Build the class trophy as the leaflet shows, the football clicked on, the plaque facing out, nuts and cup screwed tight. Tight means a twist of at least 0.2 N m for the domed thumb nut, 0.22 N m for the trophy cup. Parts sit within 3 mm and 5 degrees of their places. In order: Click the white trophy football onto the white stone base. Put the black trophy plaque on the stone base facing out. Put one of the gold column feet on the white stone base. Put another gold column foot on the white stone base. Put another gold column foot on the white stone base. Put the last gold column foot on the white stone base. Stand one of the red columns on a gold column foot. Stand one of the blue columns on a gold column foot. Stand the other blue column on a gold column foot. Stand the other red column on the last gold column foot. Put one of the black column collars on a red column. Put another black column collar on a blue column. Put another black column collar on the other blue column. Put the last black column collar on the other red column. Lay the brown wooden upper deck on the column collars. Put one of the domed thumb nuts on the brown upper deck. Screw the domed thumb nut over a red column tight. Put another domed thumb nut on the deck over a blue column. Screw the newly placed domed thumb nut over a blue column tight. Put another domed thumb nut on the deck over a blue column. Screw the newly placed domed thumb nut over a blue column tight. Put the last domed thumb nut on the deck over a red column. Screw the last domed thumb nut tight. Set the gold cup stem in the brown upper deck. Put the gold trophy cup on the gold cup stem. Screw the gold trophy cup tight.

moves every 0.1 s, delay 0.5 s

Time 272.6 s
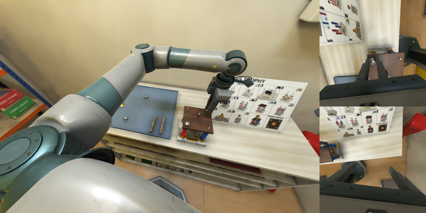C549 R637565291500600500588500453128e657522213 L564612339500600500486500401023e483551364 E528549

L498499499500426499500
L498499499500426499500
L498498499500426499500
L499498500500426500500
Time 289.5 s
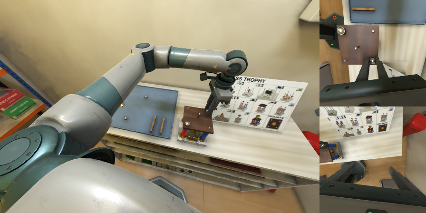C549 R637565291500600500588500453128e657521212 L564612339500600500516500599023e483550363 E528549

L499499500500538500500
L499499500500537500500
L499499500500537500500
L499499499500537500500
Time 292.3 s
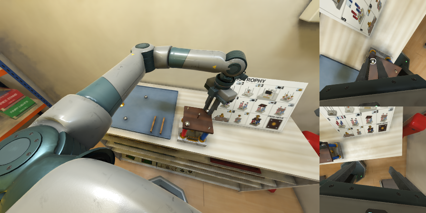C549 R637565291500600500588500453128e657521212 L564612339500600500534500406024e483550363 E528549

hold
hold
hold
L499499500500501500515
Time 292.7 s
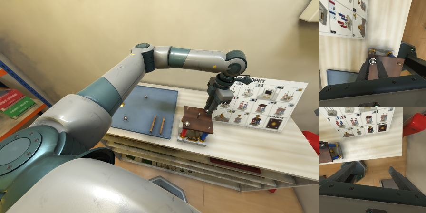C549 R637565291500600500588500453128e657521212 L564612339500600500504500400024e483551363 E528549

L499499500500500500511
hold
hold
hold
hold
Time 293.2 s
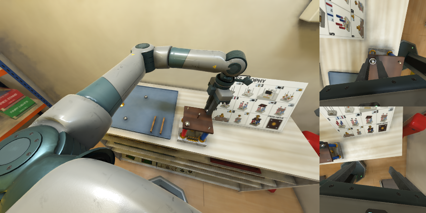C549 R637565291500600500588500453128e657521212 L564612339500600500501500400024e483551363 E528549

L498493499
L498486499
L497471500
L494460503500497500500
L482457511500488500500
L470463520500478500500
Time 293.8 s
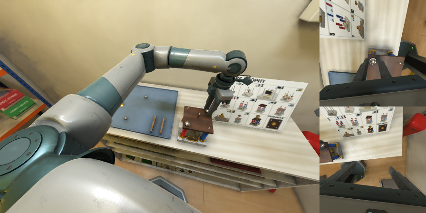C549 R637565291500600500588500453128e657521212 L564612339500600500501500400035e483551363 E528549

L457482529500468500500
L449500534500463500500
L445515537500460500500
L444522538500459500504
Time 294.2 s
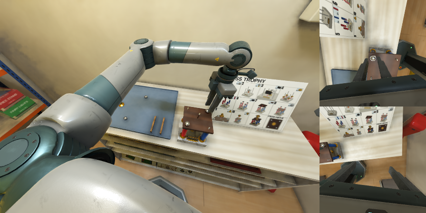C549 R637565291500600500588500453128e657521212 L563603340500600500502500400035e483546363 E528549

L445524538500458500500e442512506
L444525538500458500500
L444525538500458500500
L444525538500459500500
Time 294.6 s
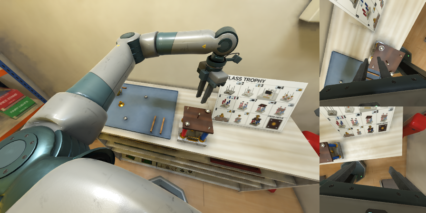C549 R637565291500600500588500453128e657521212 L551598349500600500536500407035e471542367 E528549

L444525538500459500500
L444525538500458500500
L444525538500458500500
L444525538500458500500
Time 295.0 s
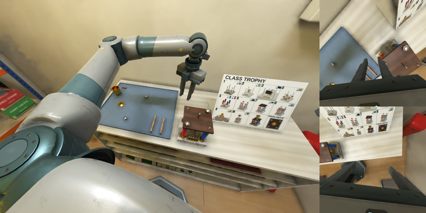C549 R637565291500600500588500453128e657521212 L533605361500600500574500433039e451546369 E528549

L444525538500459500500
L445525538500459500500
L445525538500458500500e463507488
L445524538500458501500e467508488
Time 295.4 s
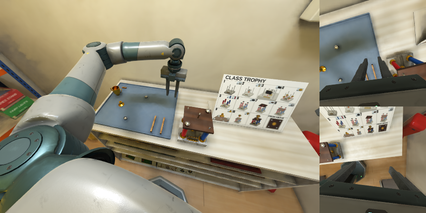C549 R637565291500600500588500453128e658521212 L516614374501600500596499473039e433551368 E528549

L446524537501459501500e470508488
L448523535501462500500e474508489
L454523531501466500500
L461523526501472500500
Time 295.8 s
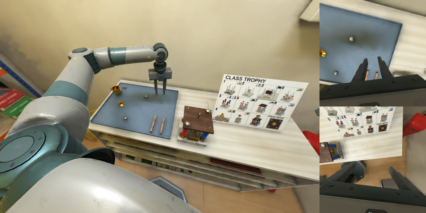C549 R637565291500600500588500453128e658521212 L499622386501600500598499519039e418555364 E528549

L473524518501480500500
L482523512501486500500
L491519506
L495514502
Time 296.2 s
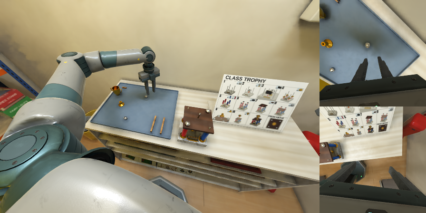C549 R637565291500600500588500453128e658521212 L482630398500600500580500560039e407558360 E528549

L498507500500499500500
hold
hold
L500500499
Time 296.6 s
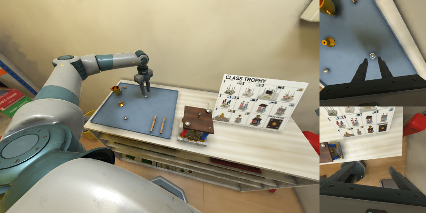C549 R637564291500600500588500453128e658521212 L473638405500600500564500577039e402560358 E528549

hold
hold
hold
hold
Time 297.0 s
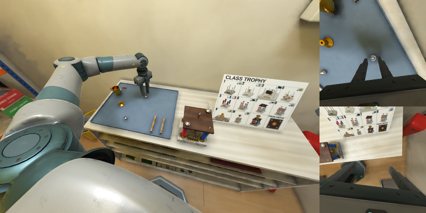C549 R637564291500600500588500453128e658521212 L472641405500600500563500578039e402562358 E528549

hold
hold
L501499499
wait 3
L499506499
L499513499
L499520499
L500520500
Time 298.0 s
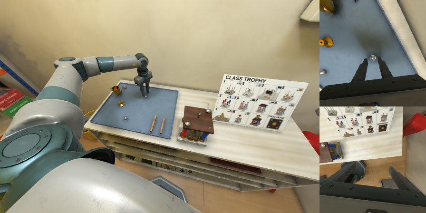C549 R637564291500600500588500453128e658521212 L473641405500600500563500578039e402562358 E528549

L500515500
hold
hold
hold
L500499499500500500461
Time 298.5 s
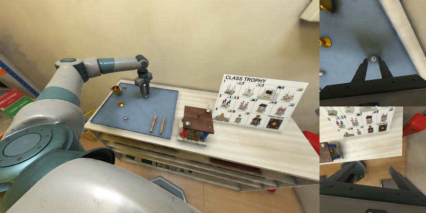C549 R637564291500600500588500453128e658521212 L472644405500600500563500578039e403563358 E528549

hold
hold
hold
hold
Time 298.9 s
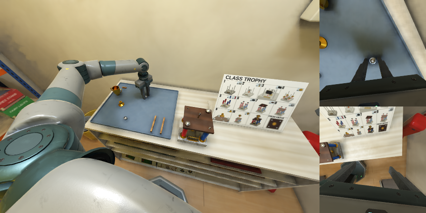C549 R637564291500600500588500453128e658521212 L473648405500600500563500578039e403565358 E528549

hold
L500492499
L501485497500498500500
L508475490500492500500
L517467480500484500500
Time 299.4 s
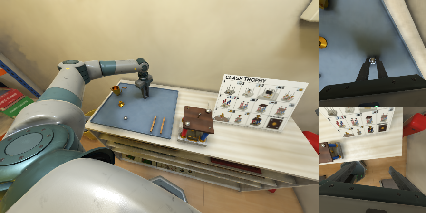C549 R637564291500600500588500453128e658521212 L473648405500600500563500578023e403565358 E528549

L529465468500475500500
L537465459500468500500
L542467453500463500500
L544468451500461500500e524490511
L545468450499460500500e530489513
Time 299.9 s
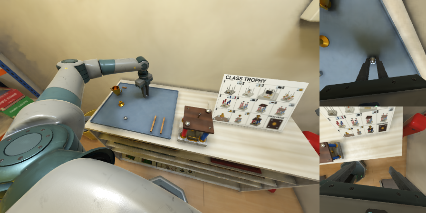C549 R637564291500600500588500453128e658521212 L473645404500600500561500579023e403564358 E528549

L545468450499460500500
L545468450499460500500
L545468450499460500500
L545468450500460500500
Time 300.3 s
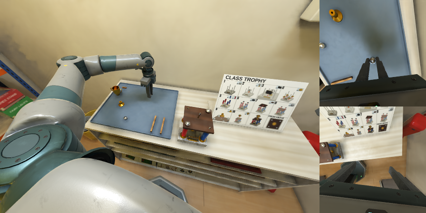C549 R637564291500600500588500453128e658521212 L484634393500600501533499594023e405561359 E528549

L544469450500460500500
L544469450500459500500
L544469450499459499500
Re500499502 L545468451499459499500e555480507
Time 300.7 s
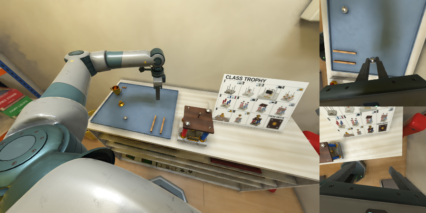C549 R637564291500600500588500453128e658521212 L498623378500600501489499599023e415557363 E528549

L545469450500460499500
L545469450500460500500
L545471449500459500500
L545476449499458500500
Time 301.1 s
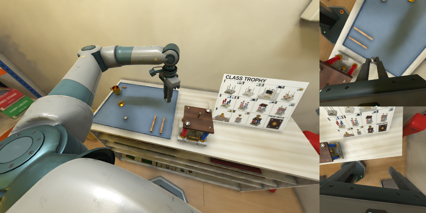C549 R637564291500600500588500453128e658521212 L513614362500600501448499585023e429553367 E528549

L546483448499458500500
L546490448500458499500
L545496449500459499500
L541501454500462499500
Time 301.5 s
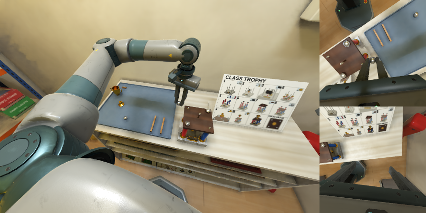C549 R637564291500600500588500453128e657521212 L528604346500600501416500554023e447547369 E528549

L536506460500467499500
L528509468500473499500
L522510474500479499500
L515508481499485499500
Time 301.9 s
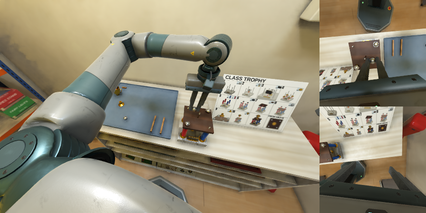C549 R637564291500600500588500453128e657521212 L543598330499600500401499510023e468540367 E528549

L510505487499490500500
hold
hold
hold
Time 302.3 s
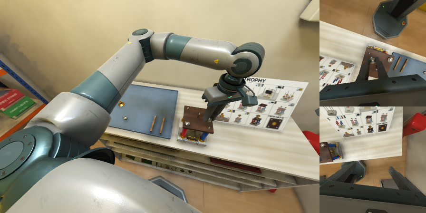C549 R637564291500600500588500453128e657521213 L555599317500600501404500472023e485538362 E528549

hold
hold
hold
hold
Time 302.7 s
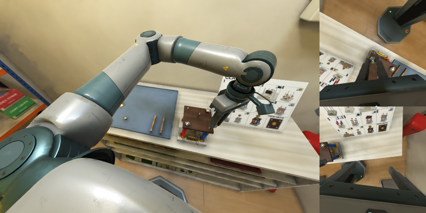C549 R637564291500600500588500453128e657521213 L560602312500600500409500459023e491539360 E528549

L498500500
hold
hold
L498499499
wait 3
L496504503
L495509506
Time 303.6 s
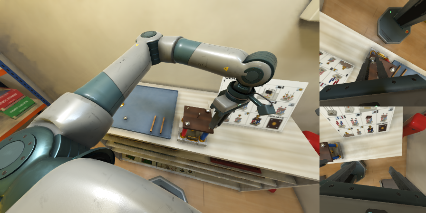C549 R637564291500600500588500453128e657521212 L560602312500600500409500459023e491539360 E528549

L494514508
L495515507501500499500
L496515504
L497514501
L498513500
L499511500
